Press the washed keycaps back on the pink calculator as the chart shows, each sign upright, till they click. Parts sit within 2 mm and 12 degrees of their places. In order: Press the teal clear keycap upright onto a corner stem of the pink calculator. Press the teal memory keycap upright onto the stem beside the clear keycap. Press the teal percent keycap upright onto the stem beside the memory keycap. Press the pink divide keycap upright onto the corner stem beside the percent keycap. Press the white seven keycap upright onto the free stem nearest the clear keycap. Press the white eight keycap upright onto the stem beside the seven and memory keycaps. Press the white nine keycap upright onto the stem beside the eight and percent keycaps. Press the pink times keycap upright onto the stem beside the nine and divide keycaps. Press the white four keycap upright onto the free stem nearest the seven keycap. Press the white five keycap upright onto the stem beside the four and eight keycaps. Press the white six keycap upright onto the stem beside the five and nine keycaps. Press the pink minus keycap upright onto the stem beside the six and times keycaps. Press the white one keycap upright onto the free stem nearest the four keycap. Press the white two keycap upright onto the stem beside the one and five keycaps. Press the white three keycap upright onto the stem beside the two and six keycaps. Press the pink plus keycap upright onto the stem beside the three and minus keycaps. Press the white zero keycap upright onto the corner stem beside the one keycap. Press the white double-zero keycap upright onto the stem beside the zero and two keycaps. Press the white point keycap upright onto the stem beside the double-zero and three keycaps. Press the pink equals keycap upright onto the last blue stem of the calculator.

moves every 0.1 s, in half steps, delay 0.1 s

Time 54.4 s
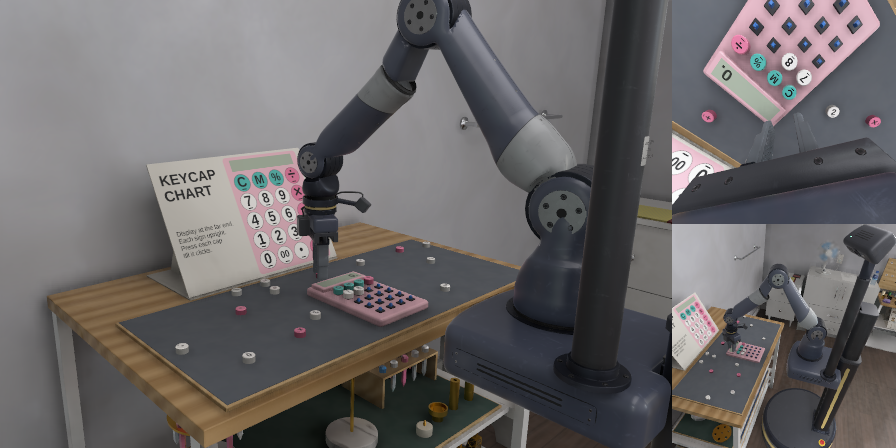C515 R485605533501600500531500405030e535486499

R388502516499460503500
R388506516499460503500
R392508516501460502500
R406510515501464502500
R423508513501470502500
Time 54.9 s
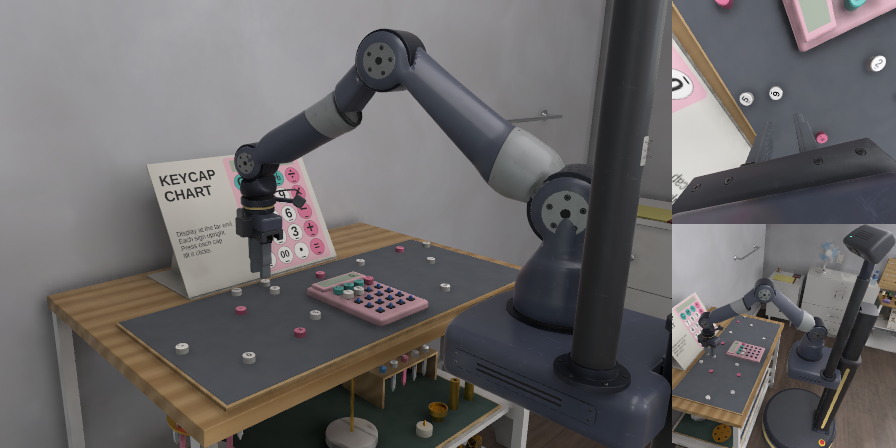C515 R456608537501600500563500423030e519504502

R446506509501480502500
R469504506500488500500
R488502502
R497500499501498502500
R502498499
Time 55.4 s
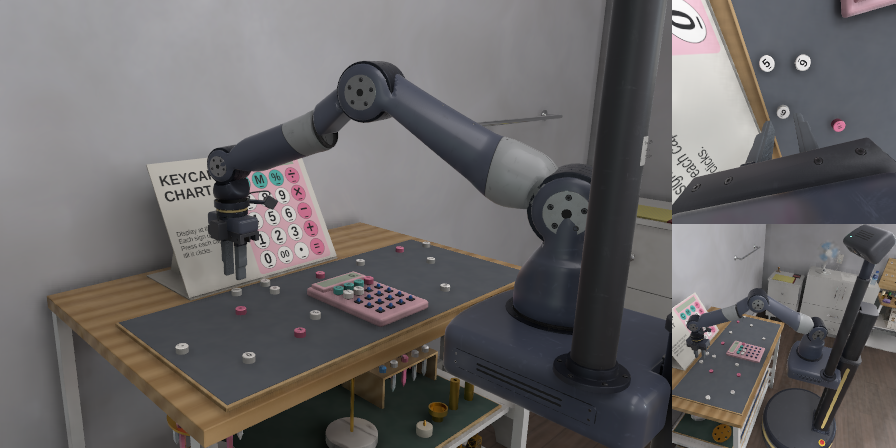C515 R447609538501600500571500430030e515512503

hold
hold
hold
R502510499
R502524499498502501500
R502534499
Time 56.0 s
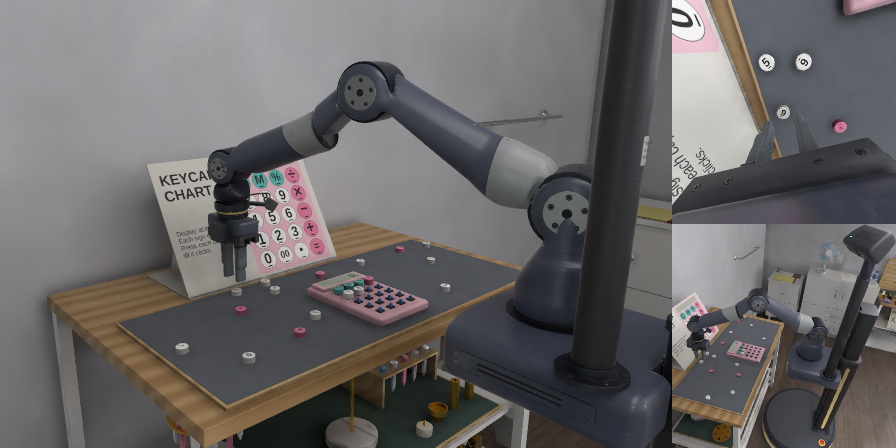C515 R447612538500600500571500430030e514513503

R503534501
R502528499
R502518499500500500470
R502508499
hold
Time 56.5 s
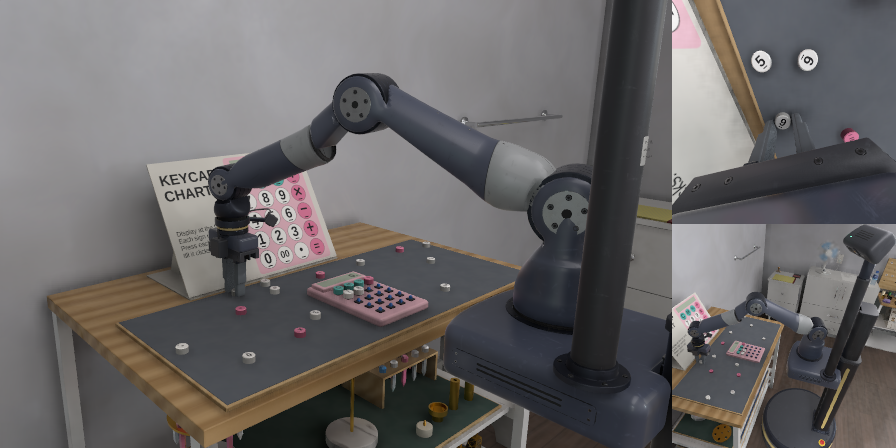C515 R447619538500600500571499429021e513517504

hold
R503496501
R503484501
R504468500501498502500
R518454499500486500500
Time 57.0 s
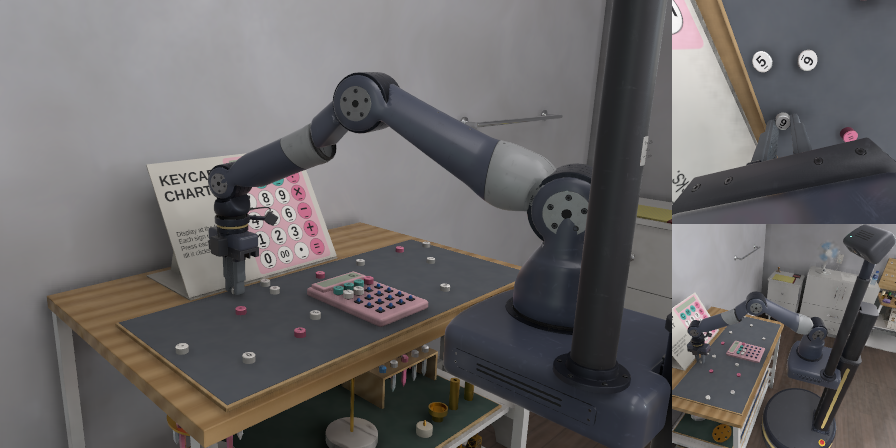C515 R447617538500600500571500430020e513517504

R538448498500468500500
R564454497500442500500
R587466493500418500500
R601480493500408500500
R605490492502404499500
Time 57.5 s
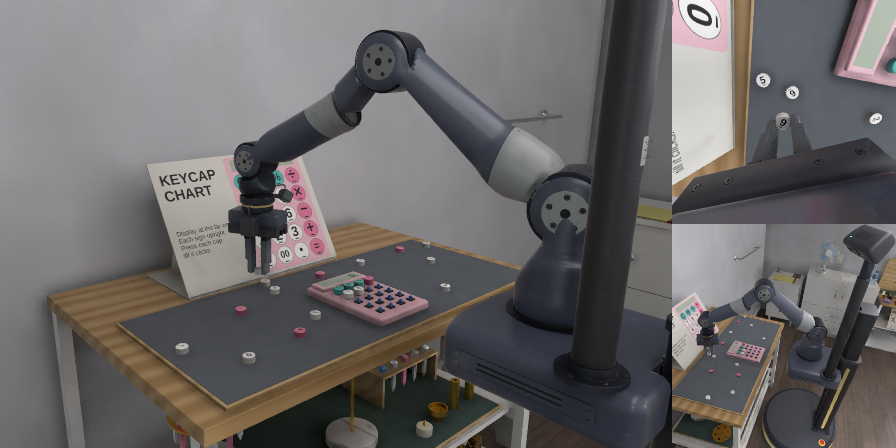C515 R465606537499600500598501482020e525496502

R608496493501400497500
R605498492499400498500
R604500493499402498500
R604500493502402499500
R605502492502402499500
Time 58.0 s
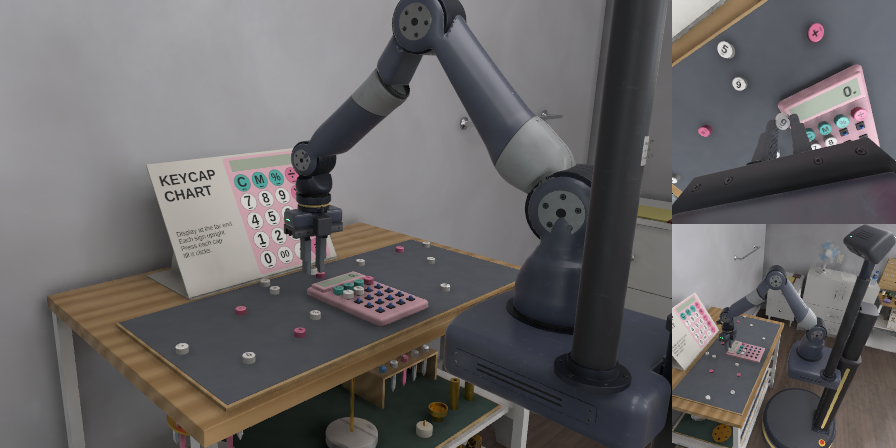C515 R494605535500600500573500568020e539483501

R604502493499404498500
R590502494499414498500
R574502494500430500500
R553502496502450499500
R531502499502470499500
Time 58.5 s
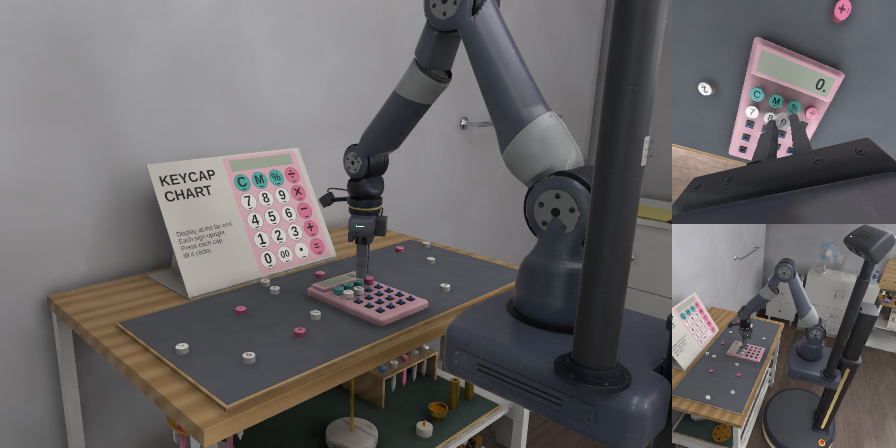C515 R515606534500600500511500599020e550477501

R515500499499486498500
hold
R500500500500500500500
R500500500
R502500499
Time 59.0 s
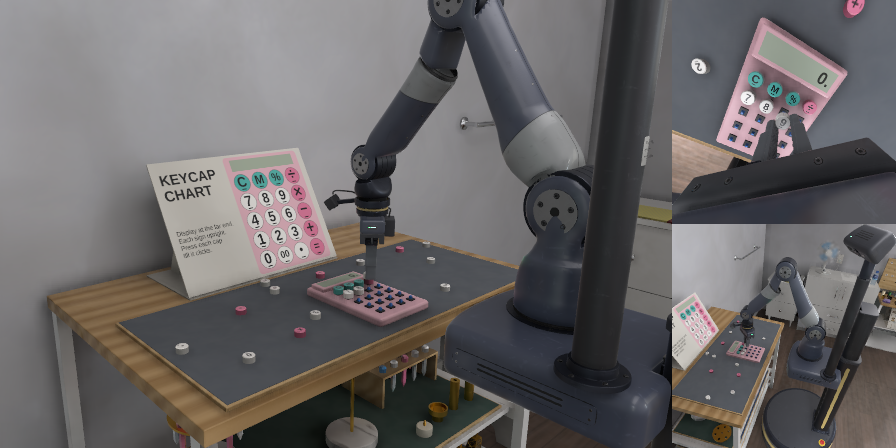C515 R517606534500600500505500600020e551476501

R503508501
R503518501
R503522501
R502520499
R502516499
